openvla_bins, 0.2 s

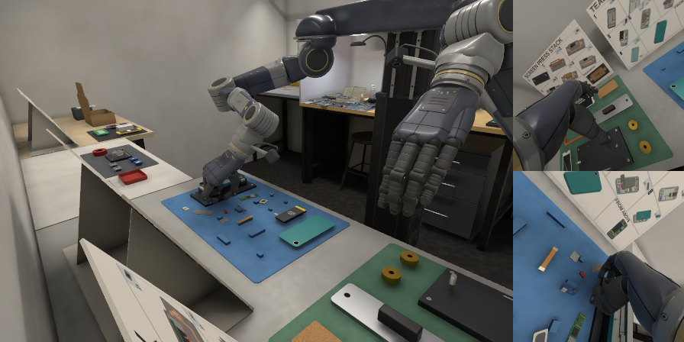R -95 79 790, -8 81 58, -85 24 -46, 7, tips 18 31 106, 18 63 108, 6 43 74, -10 40 66, -22 39 59. L 218 23 427, 5 92 38, 77 -28 57, 96, tips 15 12 123, 21 -106 124, 4 -106 125, -13 -107 122, -28 -104 102. Base. Camera 386, -5 -92 -38

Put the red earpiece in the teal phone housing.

129 128 127 122 102 115 23 128 128 128 128 128 128 128 128 128 128 128 128 128 128 128 128 128 128 128 128 128 255 128 128 128 128 128 128 128 128 128 128 128 128 128 128 128 128 128 128
